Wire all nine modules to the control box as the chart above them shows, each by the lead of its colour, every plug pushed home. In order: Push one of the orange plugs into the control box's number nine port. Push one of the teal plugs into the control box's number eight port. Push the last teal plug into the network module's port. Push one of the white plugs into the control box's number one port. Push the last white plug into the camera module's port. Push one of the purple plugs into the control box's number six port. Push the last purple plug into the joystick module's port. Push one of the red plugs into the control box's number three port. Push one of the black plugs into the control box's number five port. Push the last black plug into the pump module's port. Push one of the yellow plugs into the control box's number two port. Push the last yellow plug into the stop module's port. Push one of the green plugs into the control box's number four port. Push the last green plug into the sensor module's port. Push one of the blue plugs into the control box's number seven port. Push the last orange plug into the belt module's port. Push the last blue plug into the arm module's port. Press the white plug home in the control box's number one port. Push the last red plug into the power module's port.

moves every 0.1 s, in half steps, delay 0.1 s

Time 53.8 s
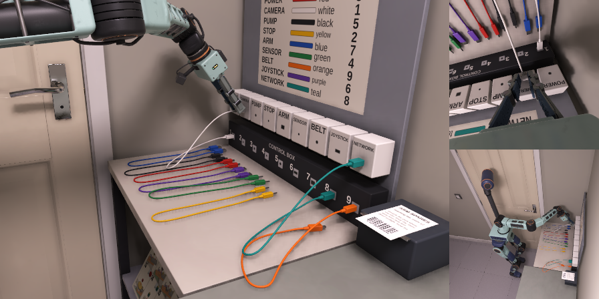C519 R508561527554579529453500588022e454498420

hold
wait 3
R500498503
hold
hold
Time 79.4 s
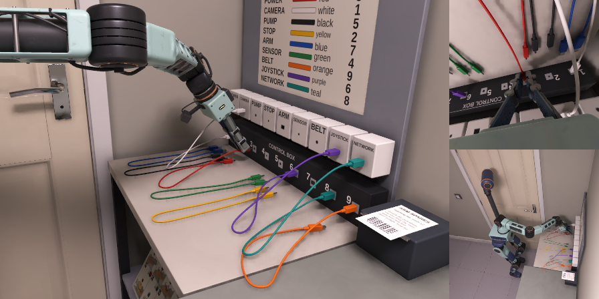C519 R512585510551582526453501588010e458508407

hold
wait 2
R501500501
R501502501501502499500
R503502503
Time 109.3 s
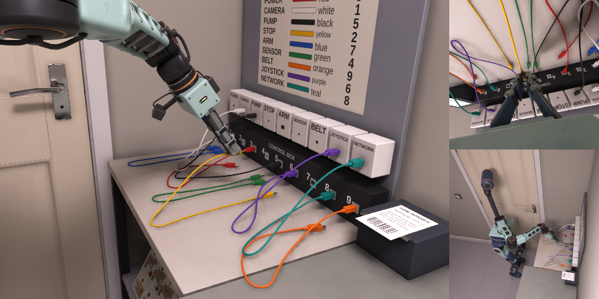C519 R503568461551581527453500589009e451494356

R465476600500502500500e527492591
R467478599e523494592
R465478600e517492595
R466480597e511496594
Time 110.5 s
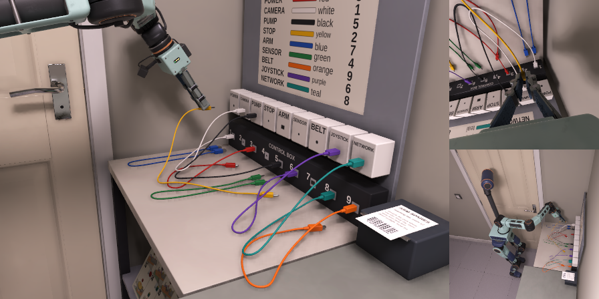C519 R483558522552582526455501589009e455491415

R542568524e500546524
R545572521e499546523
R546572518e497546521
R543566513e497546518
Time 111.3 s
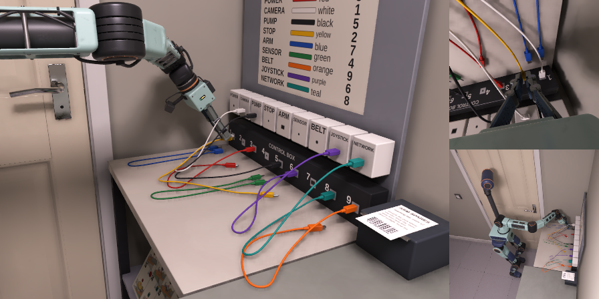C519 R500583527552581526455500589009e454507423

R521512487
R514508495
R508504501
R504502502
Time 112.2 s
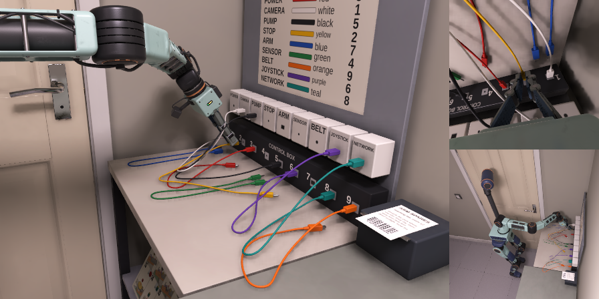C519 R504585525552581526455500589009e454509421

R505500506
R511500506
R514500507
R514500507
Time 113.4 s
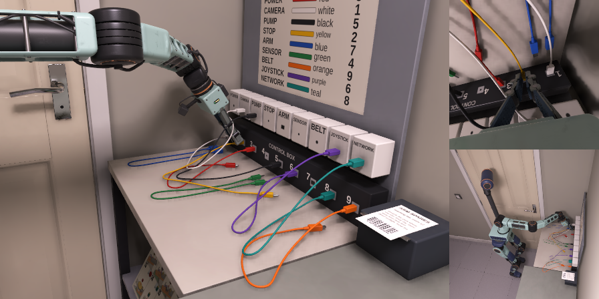C519 R508585527550583525455500590009e452510426

R499500499
R499500499
hold
hold
hold
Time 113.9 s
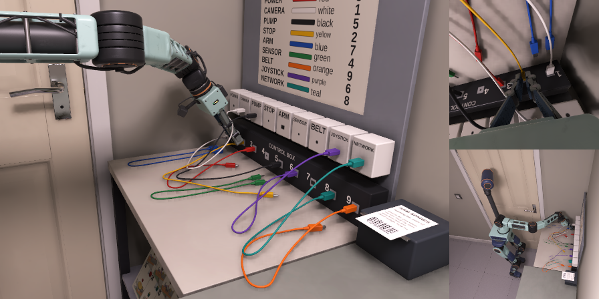C519 R508585527552582526455500589009e453510425

R499500499500502500514
R499500499500502500508
hold
hold
hold
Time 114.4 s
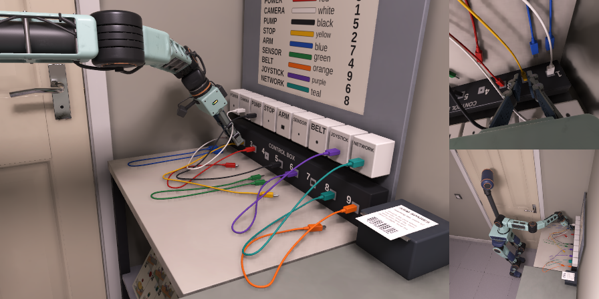C519 R508585527552582525456500590018e453510425

hold
R493490498
R486482499
R478476509
R466478519499498501500
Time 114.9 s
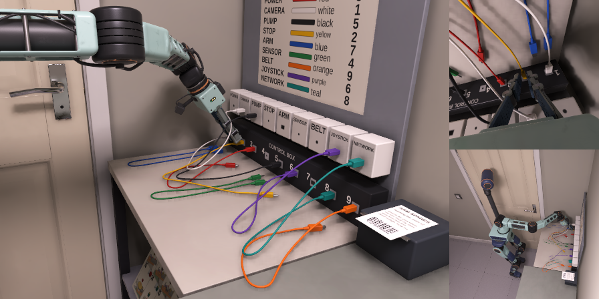C519 R506583527552582525456500590018e453509424

R448486514
R433492500e502486493
R422496478e509488476
R419498465e510484469
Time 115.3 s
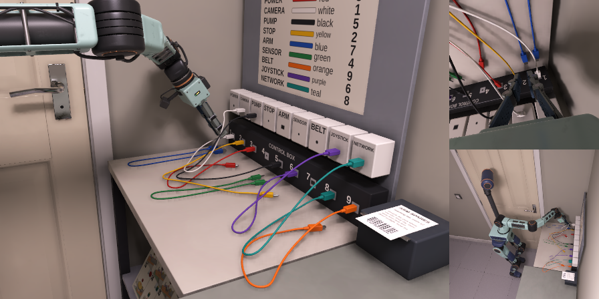C519 R493580528552582526455500589018e453505425

R434498468e509490474
R460498479e504494489
R481502490
R492502497
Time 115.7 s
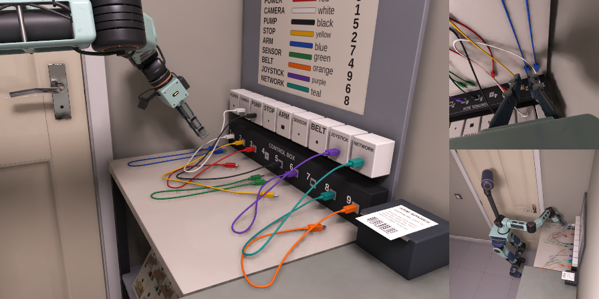C519 R481579522552582525455501589018e455503419

hold
R500500500
hold
hold
R500488500501506501500
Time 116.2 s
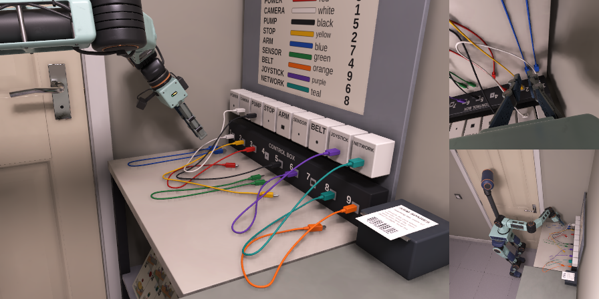C519 R480579522552582525455501589018e455503419

R499476499501512501482
R501460492500518500500
R504452478500524500500
R507458451500526500500e504478480
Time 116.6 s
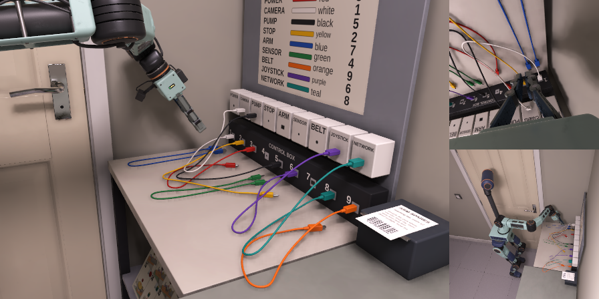C519 R481573521554582520465500594003e454500420

R510472424500522500500e511482458
R516484406500520500500e515484436
R516486398500520500500e513482427
R515488396499518501500e510484424
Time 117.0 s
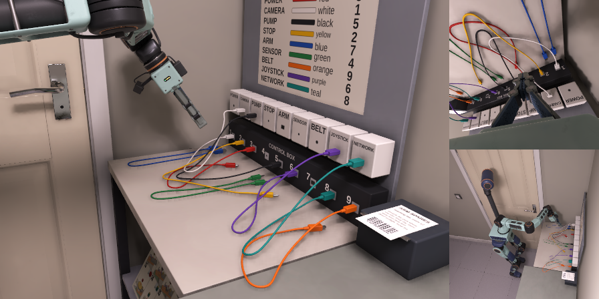C519 R483567504556582512481499598000e456495411

R514490395497518500500e506482425
R515488393497518500500e502480424
R515488396499518501500e499486423
R515490396499520501500e495482425
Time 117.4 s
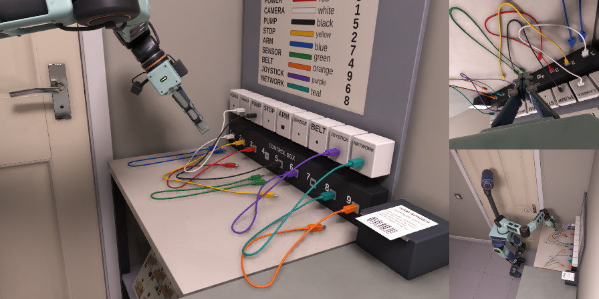C519 R486564481558582504494499600000e458491394

R516494400499518501500e492486427
R522508419499514501500e492498440
R531526441499510501500e497512460
R540550464497506500500e503526482
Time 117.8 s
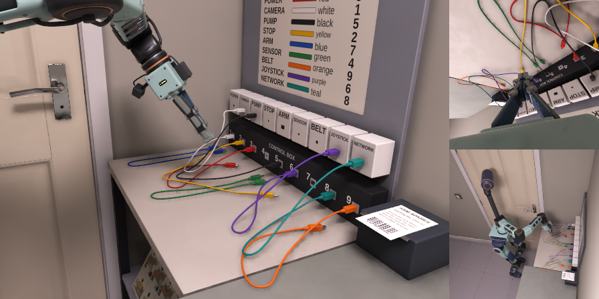C519 R491564461557582497506499600000e456489378

R548564485e506534498
R550572496e508544506
R548572497
R550568496
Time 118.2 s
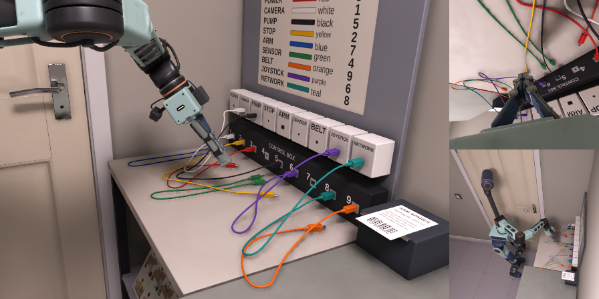C519 R501578458557582495508501600000e457496376

R548560497501500499518
R546540497
R544522496e501522501
R544510496
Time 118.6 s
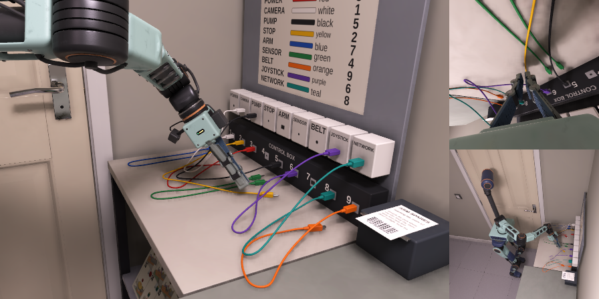C519 R512589457557582495508500600014e458503378

R541504498
R531500499
R518500500
hold
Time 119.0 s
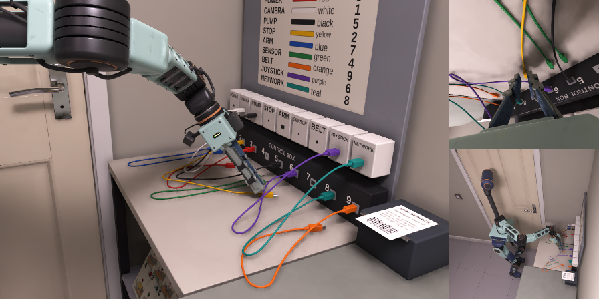C519 R519590457557582495508500600018e458505379

R503500500
hold
hold
hold
R505500503500506500500
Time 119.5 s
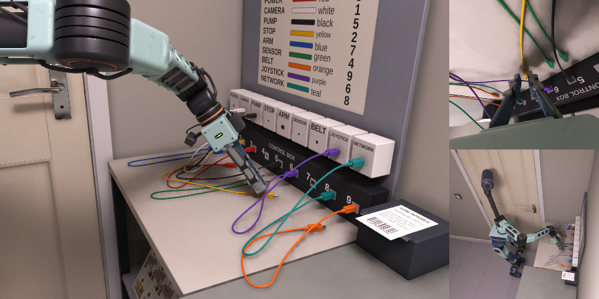C519 R520590457557582496508500600018e458505379

R510500505500512500500
R510508505500512500500
R510514502500508500500
R507514502500504500500
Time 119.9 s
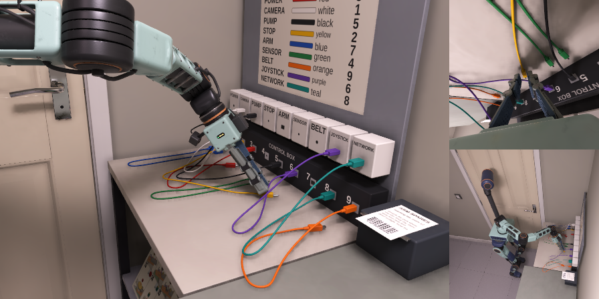C519 R522592457557582491515500599018e459506382

R506512500
hold
hold
R500500500500500500482
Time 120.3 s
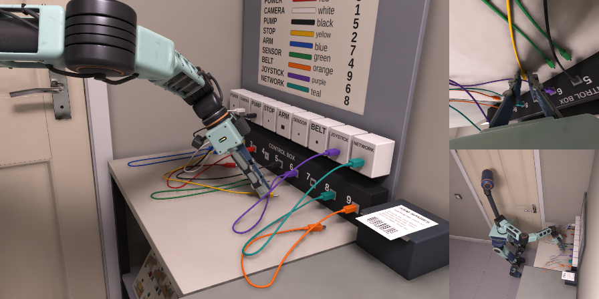C519 R523594457557582491516500599018e459508384

hold
hold
hold
hold
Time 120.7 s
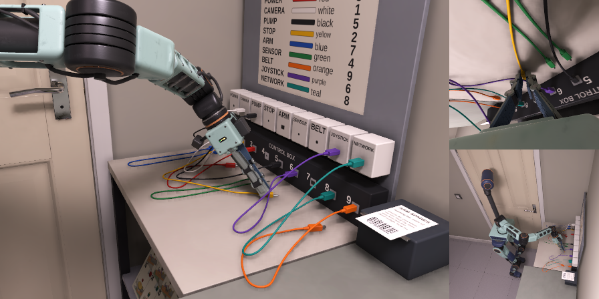C519 R523594457557582491516500599010e459508384

hold
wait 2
R496494501
R490486501e500498497
R479482503e499492493
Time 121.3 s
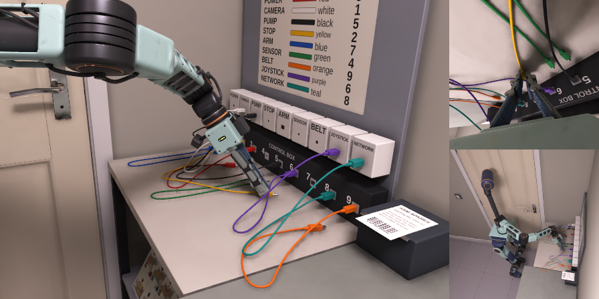C519 R522593458557582491516500599010e459507384

R467482505e499490493
R458486507e500490500
R451488508e500490503
R447476509499496501500e499484496
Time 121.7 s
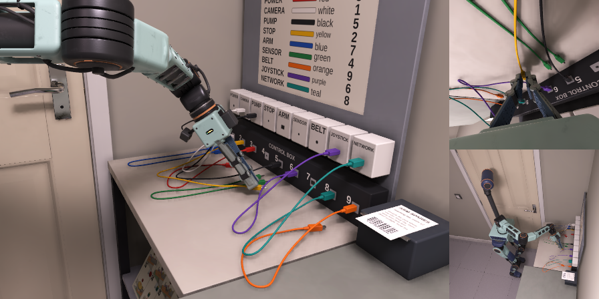C519 R514589459557582491516500599009e459505382

R447458509499492501500
R447438509501492501500
R447426509500490500500
R446420508499488501500e491452484
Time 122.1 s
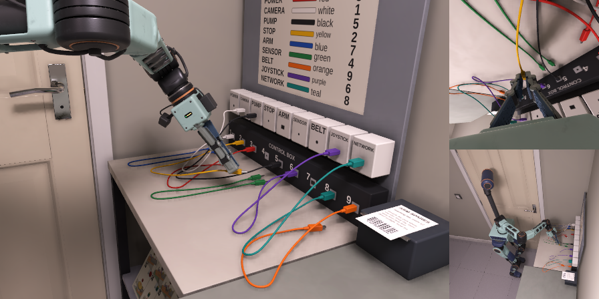C519 R504581461557582494511499599009e458499380

R444418509499488501500e490454485
R447422509499488501500e489456488
R450426510500490500500e488454492
R463446506500492500500e490466495
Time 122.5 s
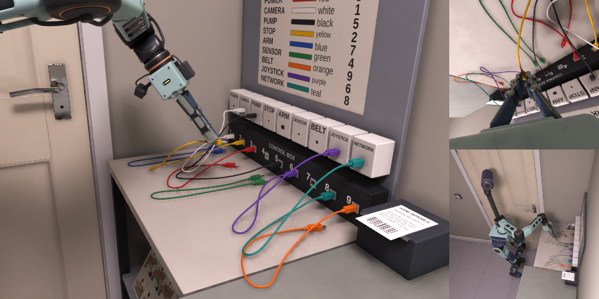C519 R490561463558582500501500600009e456489376

R479466503e495482497
R491482502499498501500
hold
hold
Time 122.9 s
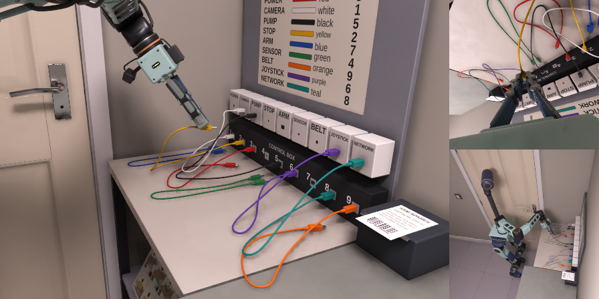C519 R486554463557582501498500600010e454483376

hold
R500498500
hold
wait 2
R511504512500494500500
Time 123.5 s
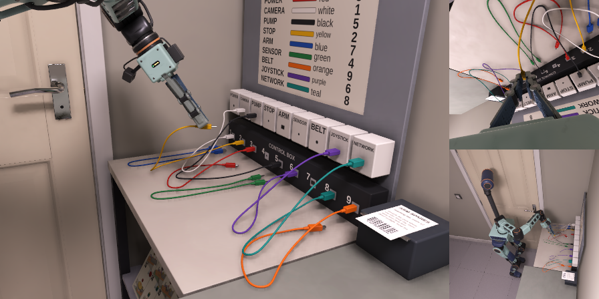C519 R486554463557582501498500600009e454483376

R525506526500488500500
R544508544500482500500
R557512559501474499500e509524516
R565514568501470499500e510530518
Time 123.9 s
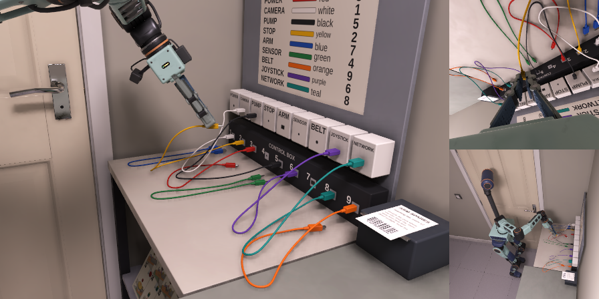C519 R491555469557582505490501599010e455484378

R569514569501468499500e510532523
R571512571503468497500e510532526
R568512568503470497500e508530527
R564510558503476497500e507524532
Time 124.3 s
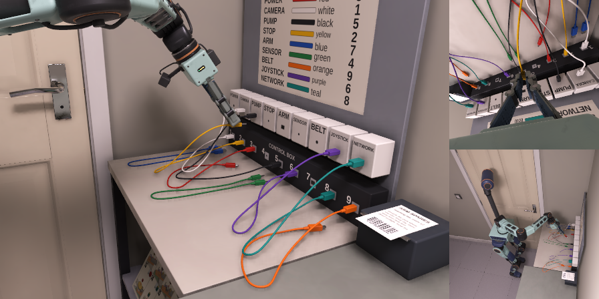C519 R506558484554582518468500595010e457491384

R555506547501482499500e505522533
R539502529501490499500
R523502514
R511500506
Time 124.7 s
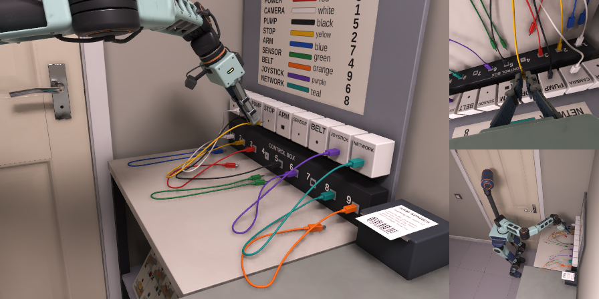C519 R518560494551582526455500589009e458495391

hold
hold
R500498500
hold
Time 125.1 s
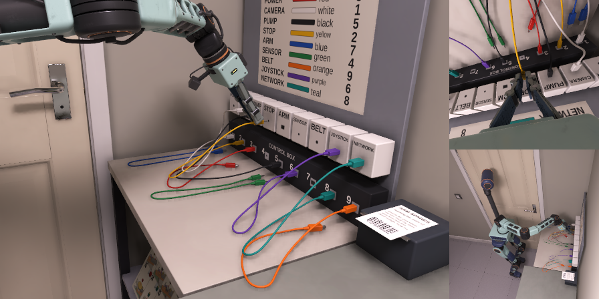C519 R519560495552582526455500589009e458496392

hold
hold
hold
R501500501
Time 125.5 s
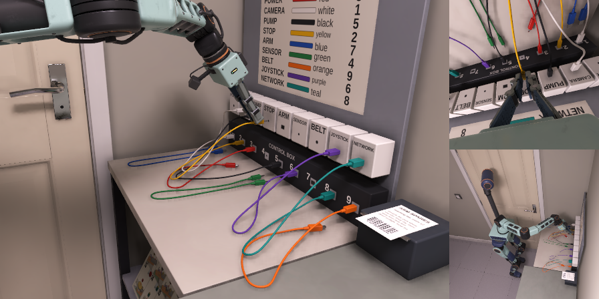C519 R519560495552582526455500589009e458496392

R504500504
R507502505
R510502505
R511500506
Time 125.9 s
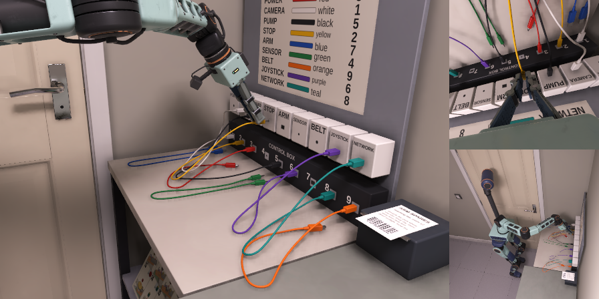C519 R520560496551582526455500589009e458496393

R515500508
R518500508
R518500508
R521500508
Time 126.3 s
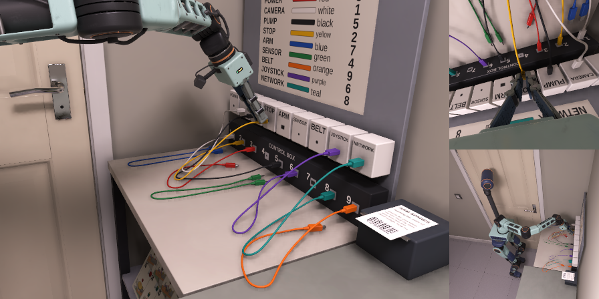C519 R522560497551582526455500589009e458496396

R521500508
hold
R514500507
R507500502
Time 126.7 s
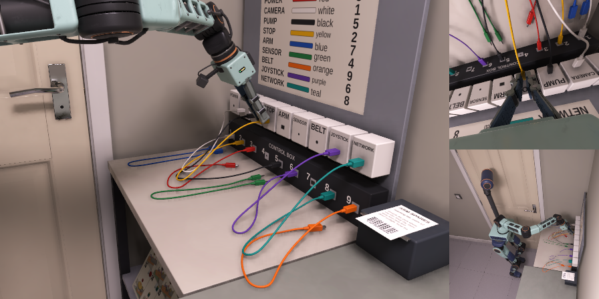C519 R523560498550583525455500589009e458496397

R499500499e502504490
R499500499
R499500499
hold
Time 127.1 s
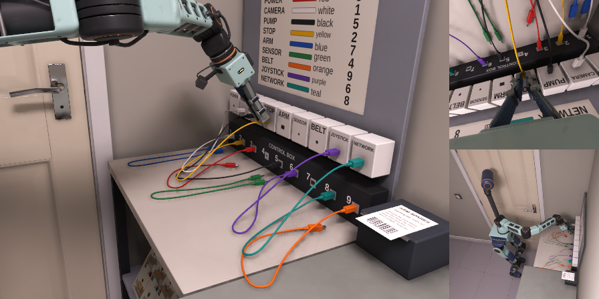C519 R523560498551582526455500589009e459497396

hold
hold
R499500499500500500514
R499500499500500500508
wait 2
